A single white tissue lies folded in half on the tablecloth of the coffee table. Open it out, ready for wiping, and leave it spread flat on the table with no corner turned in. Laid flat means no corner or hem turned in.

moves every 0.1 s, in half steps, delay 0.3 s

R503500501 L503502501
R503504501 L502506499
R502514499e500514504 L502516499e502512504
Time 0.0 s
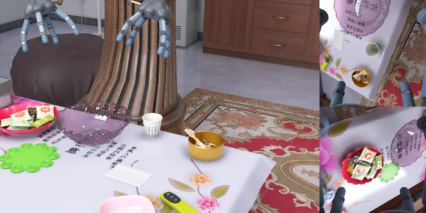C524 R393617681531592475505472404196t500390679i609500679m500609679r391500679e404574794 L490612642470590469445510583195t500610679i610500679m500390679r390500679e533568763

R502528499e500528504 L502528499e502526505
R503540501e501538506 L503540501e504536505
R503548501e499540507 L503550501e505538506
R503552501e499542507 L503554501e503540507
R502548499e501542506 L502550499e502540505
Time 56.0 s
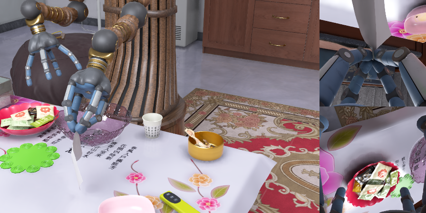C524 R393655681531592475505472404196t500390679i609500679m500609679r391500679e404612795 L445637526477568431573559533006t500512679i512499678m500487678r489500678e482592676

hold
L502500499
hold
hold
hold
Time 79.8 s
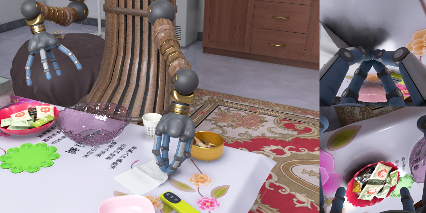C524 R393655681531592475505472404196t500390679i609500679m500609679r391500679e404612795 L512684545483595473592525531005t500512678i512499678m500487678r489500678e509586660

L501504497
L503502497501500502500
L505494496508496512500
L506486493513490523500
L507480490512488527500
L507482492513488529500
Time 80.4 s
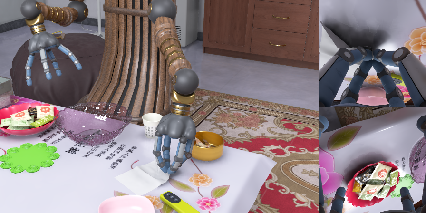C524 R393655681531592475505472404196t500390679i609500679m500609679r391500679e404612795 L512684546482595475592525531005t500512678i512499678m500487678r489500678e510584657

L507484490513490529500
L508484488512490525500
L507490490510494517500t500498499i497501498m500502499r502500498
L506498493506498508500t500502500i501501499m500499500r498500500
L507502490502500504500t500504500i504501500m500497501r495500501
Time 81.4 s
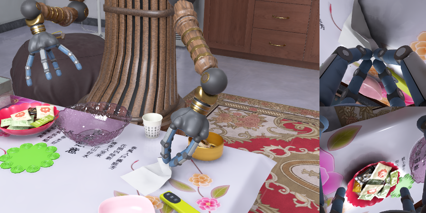C524 R393655681531592475505472404196t500390679i609500679m500609679r391500679e404612795 L513675544455588486575546548012t500516678i515500678m500485679r485500679e527565642

L510498493
L511498495503500501500
hold
hold
hold
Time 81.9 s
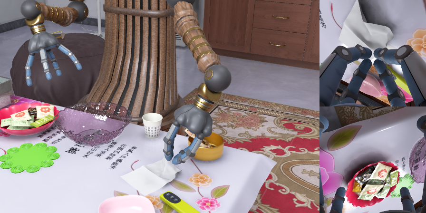C524 R393655681531592475505472404196t500390679i609500679m500609679r391500679e404612795 L516672545455588486575546548013t500516678i516500679m500484679r484500679e526567643

hold
L495506498494510496500t500506500i506500500m500494500r494500500
L488506503488520492500t500512500i512500500m500488500r488500500
L484506507485522491500t500516500i516500500m500484500r484500500
L484504507485520491500t500517500i518500500m500482500r482500500
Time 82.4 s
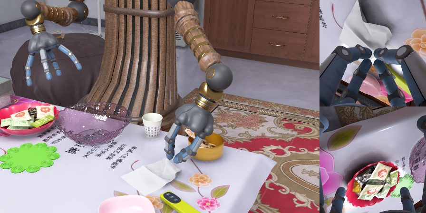C524 R393655681531592475505472404196t500390679i609500679m500609679r391500679e404612795 L516672545455588486577546545015t500518678i517500679m500483679r483500679e524569645

L484504507485522491500t500517500i518500500m500481500r482500500
L485504507486522493500t500517500i518500500m500481500r481500500
L485506507488520492500t500516500i518500500m500482500r482500500
L484506507487520491500
L484504507485522491500
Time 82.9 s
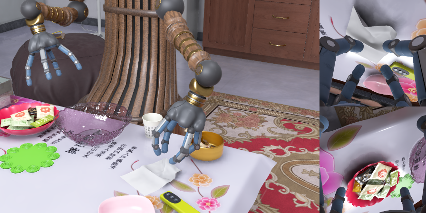C524 R393655681531592475505472404196t500390679i609500679m500609679r391500679e404612795 L511672548460590483588543522068t500545678i543500678m500457678r457500678e515581654

L484506507485522491500
L485506507485520491500
L485504507485520491500
L484504509485522491500
L486508508488520492500
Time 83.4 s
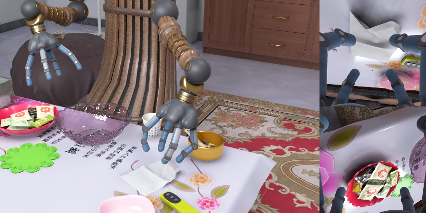C524 R393655681531592475505472404196t500390679i609500679m500609679r391500679e404612795 L506672550465591478593536498090t500555678i555500678m500445678r445500678e510588663

L493522503492512497500
L500538500
L504544498
L505542498
L504532500
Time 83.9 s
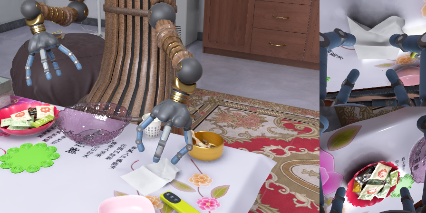C524 R393655681531592475505472404196t500390679i609500679m500609679r391500679e404612795 L503676552466591475594530482090t500555678i555500678m500445678r445500678e509591667

L503520501499500498500
L502516499
L502516499499500498500t500504500i503500500m500497500r497500500
L503512497i504500501
L501510493t500506501i505501501r497500500
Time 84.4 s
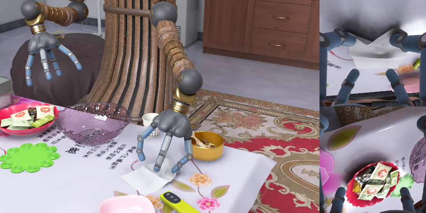C524 R393655681531592475505472404196t500390679i609500679m500609679r391500679e404612795 L504683552467591474594529482090t500554678i555500678m500445678r445500678e510590666

L501508493t500510501i509501501m500495500r495500500
L501508493m500497500r497500500
L501508493t500514501i512502501m500493500r494500500
L501508493t500510501i509502501m500497500r497500500
L502508495t500514501i514502501m500493500r493500500
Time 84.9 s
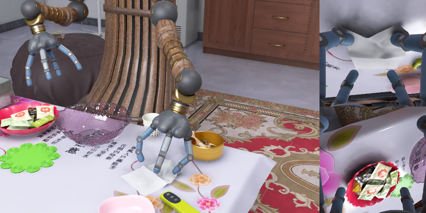C524 R393655681531592475505472404196t500390679i609500679m500609679r391500679e404612794 L504683550468591475594528482100t500559678i559499678m500440678r440500678e511589664

L502510495t500511501m500496500r496500500
L502510495t500515500i517502500m500492500r492500500
L500510496t500514500i517502500
Li516502500
L503514501
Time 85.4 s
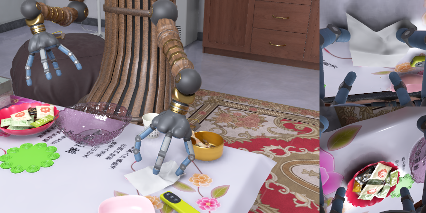C524 R393655681531592475505472404196t500390679i609500679m500609679r391500679e404612794 L503682548468591474594528482120t500572679i569500678m500432678r432500678e511588662

Lt500499500i498501501m500505500r505500500
Lt500494500i492500500m500508500r508500500
Lt500493500i491501500
Lt500493500i492501500m500505500r505500500
Lt500495500i495500500m500503500r503500500
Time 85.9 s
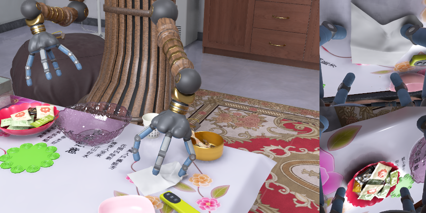C524 R393655681531592475505472404196t500390679i609500679m500609679r391500679e404612794 L504682548468591475594528482125t500577678i572499678m500432678r432500678e511587661

L499510503t500496500m500503500r503500500
Li498500500
Lt500497500
L500508500
L504508498503500507500t500499501
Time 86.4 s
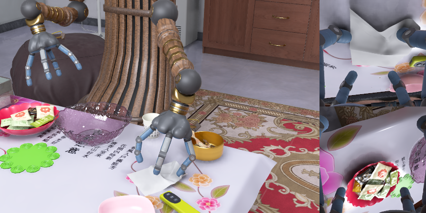C524 R393655681531592475504472404196t500390679i609500679m500609679r391500679e404612795 L504683548468591474594527482112t500569678i564500678m500438678r438500679e511588662

L511504495506500513500t500500501i503500501m500497500r497500500
L517502494507502516500t500500501m500496501r496500501
L518502492508504518500m500495500r495500500
L520506491507506515500t500496501i495500500m500504500r504500500
L521512493504508509500t500497501
L519516494502510505500t500496501i490500500m500510500r510500500
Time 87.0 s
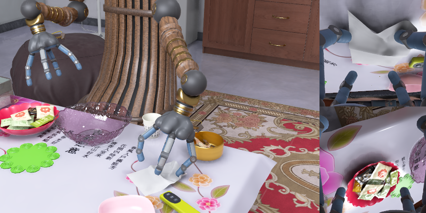C524 R393655681531592475505472404196t500390679i609500679m500609679r391500679e404612795 L506682548461589478592535482109t500564678i565500679m500435679r436500679e516581655

L517516494500512504500t500496501i495500500m500505500r505500500
L515518495496512502500t500498501i495500500m500505500r505500500
L508518498492506497500t500501501m500502500r502500500
L502516504489502494500t500499500i492500499m500507499r508500499
L497514508486502493500t500504501i497500500m500503500r503500500
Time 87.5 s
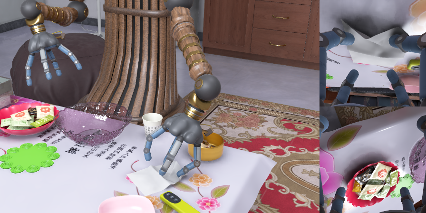C524 R393655681531592475505472404196t500390679i609500679m500609679r391500679e404612795 L510682547455587483588541475089t500551678i557500679m500443679r443500679e526569645

L498514505489500496500t500505501e452560559
L499512503496500500500t500506501
Lt500506502i503501501
hold
Lt500506502i504501501
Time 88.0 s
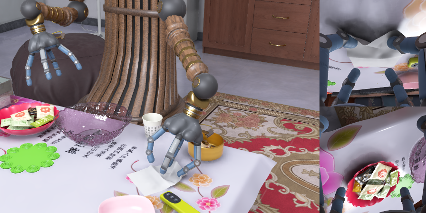C524 R393655681531592475505472404196t500390679i609500679m500609679r391500679e404612794 L510683548459588475589533469083t500550678i550499678m500447679r448500679e517583657

Lt500507502i505501501
Li505502501
L502514499t500508502i506502501
L500514500498500501500t500512502i510502501m500497500r496500500
L496514502t500513502i511502501
L495512504t500515502i513502502m500495500r495500500
L495512504t500516502i516501502m500495500r495500500
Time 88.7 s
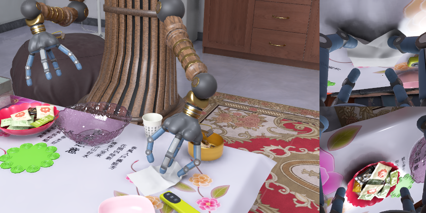C524 R393655681531592475505472404196t500390679i609500679m500609679r391500679e404612794 L510683548460588474590532469085t500551678i551499678m500447679r447500679e516584658

L494512505t500515501i515501502m500495500r496500500
L494514505t500517500i519501501m500494500r494500500
L494514505i517500501
L494514505t500516500i521500501m500493500r493500500
Lt500513500i520500501
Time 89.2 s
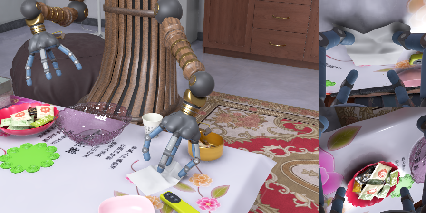C524 R393655681531592475505472404196t500390679i609500679m500609679r391500679e404612794 L508682549460588474590531469105t500564679i560501678m500439679r440500679e515586660

L500516504i519500501
L500518504t500507500i508500501m500502500r502500500
Lt500496500i495501500m500508499r508500499
Lt500494500i492501500
Lt500494500
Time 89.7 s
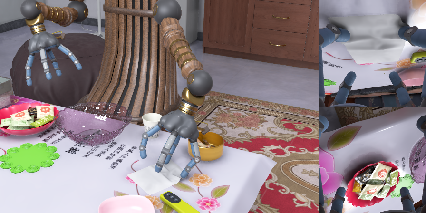C524 R393655681531592475505472404196t500390679i609500679m500609679r391500679e404612794 L507682549460588474590531469122t500575678i568500678m500433679r434500679e514586660

Lt500495501i494501500m500503500r503500500
L497514503t500499501i500500501m500499501r499500501
Lt500499501i501500501m500499501r499500501
Li501500500
L499512503m500501500r501500500
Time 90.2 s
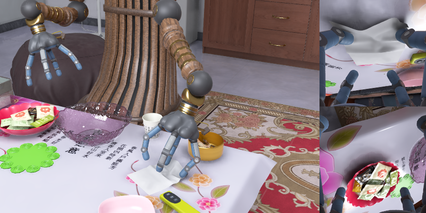C524 R393655681531592475505472404196t500390679i609500679m500609679r391500679e404612794 L507682549461588473590530469107t500567678i559500678m500441678r441500678e514587661

L502506499504500505500t500499500
L505496496505498506500
L504476494502496505500t500498500i506500500m500495500r494500500
L501458493502498504500t500501500i508500500m500492500r492500500
L496452495
L496456495
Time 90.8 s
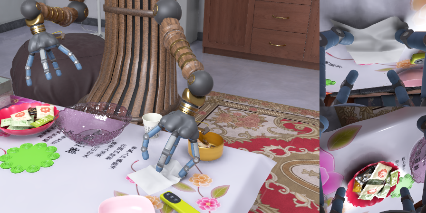C524 R393655681531592475504472404196t500390679i609500679m500609679r391500679e404612795 L507680548460588474590533471107t500566679i561500678m500440679r440500679e514587661

L498474496501500502500
hold
hold
hold
hold
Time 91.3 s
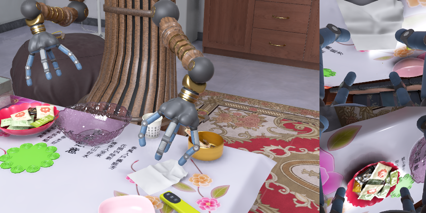C524 R393655681531592475505472404196t500390679i609500679m500609679r391500679e404612795 L506670548459588475590534471115t500567679i567500678m500433679r433500679e512588662

L501504497
hold
L503504497
hold
hold
hold
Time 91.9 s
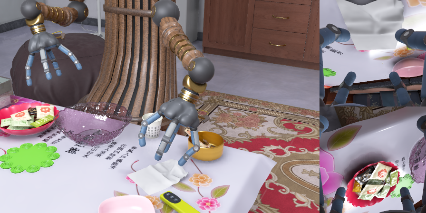C524 R393655681531592475505472404196t500390679i609500679m500609679r391500679e404612795 L506670548459588475589534471115t500567679i567500678m500433679r433500679e512588662

L516512506502498499500
L531522515502496499500
L539524517502496499500
L536522517501496497500
L524516509
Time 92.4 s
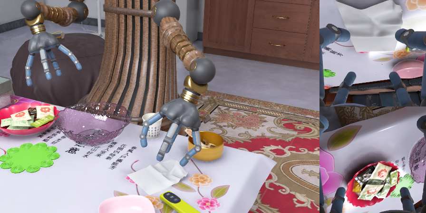C524 R393655681531592475505472404196t500390679i609500679m500609679r391500679e404612795 L510672549459588475590534473115t500567679i567500678m500433679r433500679e513588663

L508508503
hold
hold
L500510504t500497500i498500500m500503500r503500500
L500518509t500492500i493500500m500508500r508500500
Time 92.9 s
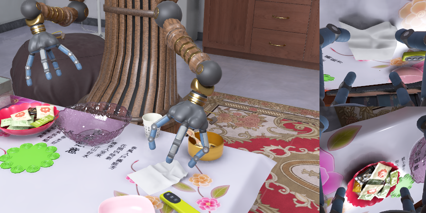C524 R393655681531592475505472404196t500390679i609500679m500609679r391500679e404612795 L514675552461589475591533474115t500567679i567500678m500433679r433500679e515590665

L498520510502502499500t500488500i488500500m500512500r512500500
L498518510t500488500i488500500m500512500r512500500
L500518509500504500500t500488500i489500500m500512500r512500500
L500518509500504500500t500490500i489500500m500511500r511500500
L499516503t500498500i497500500m500503499r504500499
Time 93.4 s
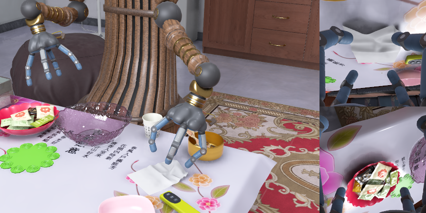C524 R393655681531592475505472404196t500390679i609500679m500609679r391500679e404612795 L514678554461589476591532474092t500556679i557500678m500444679r444500679e514591666

L498516496t500498499i496500499m500504498r504500498
L499514494500498500500t500500499i499500499m500501499r501500499
L498514495t500502500i501500500m500498500r497500500
L498514495t500508501i507500501m500492501r492500501
L499514494t500505501i504500501m500495501r494500501
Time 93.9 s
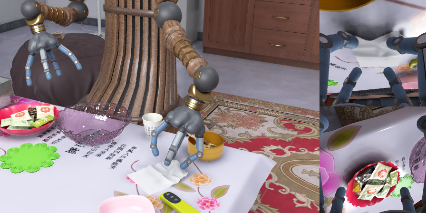C524 R393655681531592475505472404196t500390679i609500679m500609679r391500679e404612795 L513681555461589477591532473074t500547678i548500678m500453677r454500678e515590666

L500516496499500498500t500506501i506500501m500493501r493500501
L501516497m500496500r496500500
L497514499t500511500i508500500m500492500r492500500
L495512498498498501500t500508500i505501500m500498500r498500500
L495510498t500514501i511500501m500495500r495500500
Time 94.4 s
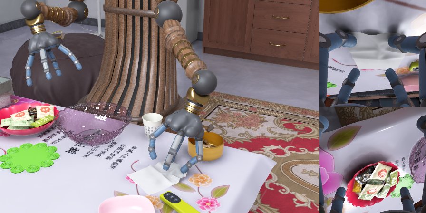C524 R393655681531591475505472404196t500390679i609500679m500609679r391500679e404612795 L512683554462589476591531473087t500552678i553499678m500445679r445500679e515589665

L496510500t500516501i515500501m500493500r493500500
Lt500516501i517500501
Lt500514501i515500501r496500500
Li514501501
Lt500509502i513501502
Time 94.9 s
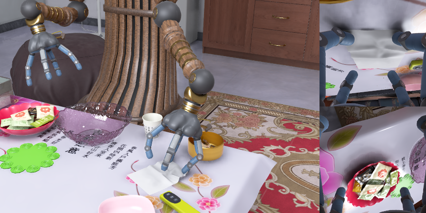C524 R393655681531592475505472404196t500390679i609500679m500609679r391500679e404612794 L511683553463590475592530473108t500564678i561500678m500436678r436500679e514590665

Lt500506501i506501501m500501500r501500500
Lt500498501i496501501m500506500r506500500
L502516504502500504500t500496500i494501500
L501516502501500502500
L499510503494500501500t500499500i499501500m500501500r501500500
L497504503489500496500t500501501i504501501m500497500r497500500
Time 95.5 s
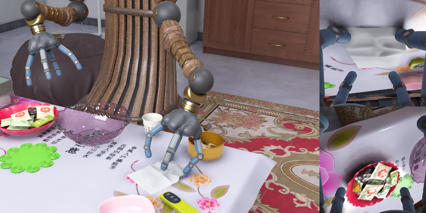C524 R393655681531592475505472404196t500390679i609500679m500609679r391500679e404612794 L511682553464590475592530473108t500566678i563498678m500438679r438500679e514590665

L498502496t500508500i512501501m500489500r489500500
L499502492496498502500t500501500i507501501m500495500r495500500
L502504490t500505500i512500501m500493500r493500500
L500504491t500502500i510500501m500497500r497500500
L500504491501500502500t500508500i517501501m500492500r492500500
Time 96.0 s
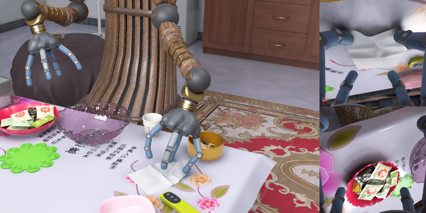C524 R393655681531592475504472404196t500390679i609500679m500609679r391500679e404612794 L511682553467590471593525472114t500568678i562500678m500434679r434500679e512593669

L500506491502500504500t500510500i521501501m500490500r489500500
L503512492505498506500i522501500r491500500
L505516496510498507500t500500501i516501500m500499500r499500500
L504516498507500506500t500503500i521501499m500496500r497500500
L502514499t500502500m500497500r498500500
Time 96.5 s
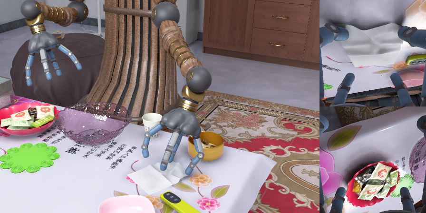C524 R393655681531592475505472404196t500390679i609500679m500609679r391500679e404612794 L511681550465589472592528473133t500577679i572500678m500424679r424500679e513589664

L498514501498498501500t500508500i523502499m500493500r493500500
L498514501t500508500
Lt500505500i521502498
L501516502t500501500
L501510502499500503500t500499500i517503498
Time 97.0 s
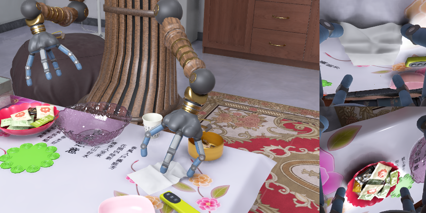C524 R393655681531592475505472404196t500390679i609500679m500609679r391500679e404612794 L511681549463590475592531475145t500583679i582499679m500418679r418500679e515586660

L503500501
L505488502t500499500i509504499
L506476504t500498500i504502500m500501500r501500500
L509468505t500495500i489499502m500507500r507500500
L509472505i486498502
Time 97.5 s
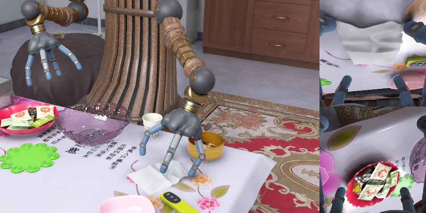C524 R393655681531592475505472404196t500390679i609500679m500609679r391500679e404612794 L511680549463590476592532476149t500584679i599501678m500416679r416500679e515587661

L507486501t500502500i494499501m500498500r498500500
Li496500500
L503502497i496500500
hold
L503504497499500498500t500497500i494500500m500502500r502500500
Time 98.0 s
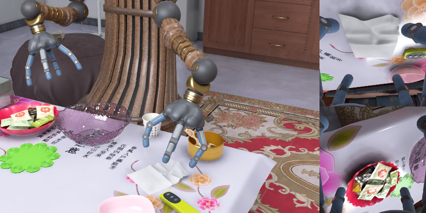C524 R393655681531592475505472404196t500390679i609500679m500609679r391500679e404612795 L512673551463589475592532475143t500582679i590500679m500419679r419500679e514589664

L505506487499498487500t500492500i490500500m500508500r508500500
L506506475496496477500t500488500i489500500m500512500r512500500
L506506469496494473500i489500500m500512500r512500500e466504507
L506508471496494471500t500495500i489500500m500511500r512500500e467502504
L506508471496494471500t500497500i490500500m500505500r505500500e471502504
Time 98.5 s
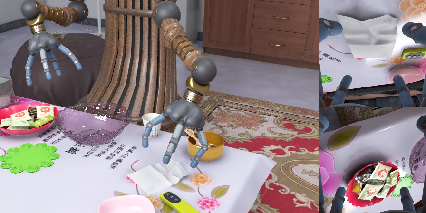C524 R393655681531592475505472404196t500390679i609500679m500609679r391500679e404612795 L513673548468591474594526476137t500578679i580500679m500421679r421500679e512589664

L506506471496496471500i495500500m500505500r504500500e474500501
L507506468496496471500t500496500i497500500r502500500
L507508468494494472500t500495500m500502500
L506510471494494472500t500499500i498500500m500502500r502500500
L506508471495496469500t500496499i492500499m500507499r507500499
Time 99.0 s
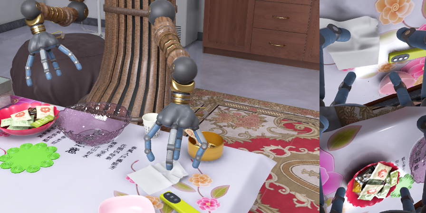C524 R393655681531592475505472404196t500390679i609500679m500609679r391500679e404612795 L515674540495595470598499480117t500570679i567500679m500434679r433500679e507586660

L506508469495496469500t500498500i499500500m499500500r501500500
L505510472496494473500m500498500r499500500
L504518480498496481500
L502528490502500490500
L500536491504502494500
